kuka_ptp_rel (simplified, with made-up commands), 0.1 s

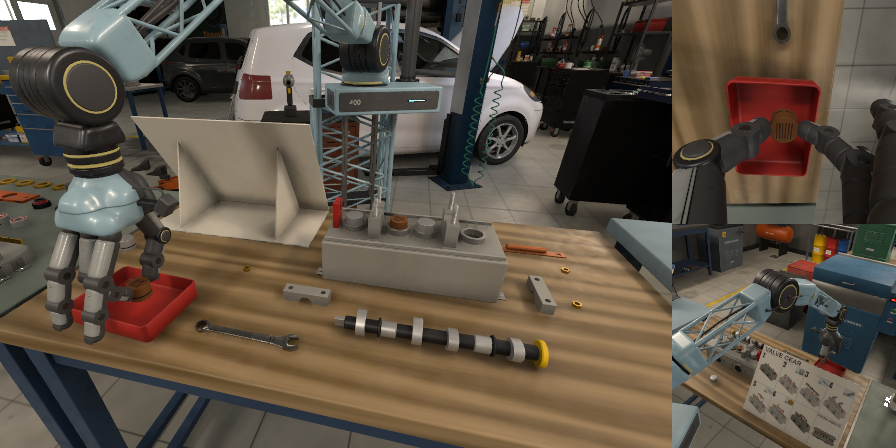R joints 37 66 0 56 -1 58 -10, 766 -542 82, 0 -1 -100, 89 -45 0, 26, tips 0 -26 175, 30 99 175, 0 24 178, -30 94 176. Torso joints 579. Base. Camera 1221 -312 394, -87 16 -47, 18 98 0

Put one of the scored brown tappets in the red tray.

PTP_REL {A1 0.02, A2 0.58, A3 0.00, A4 -0.60, A5 0.00, A6 0.04, A7 -0.02}
GRIP(11.3)
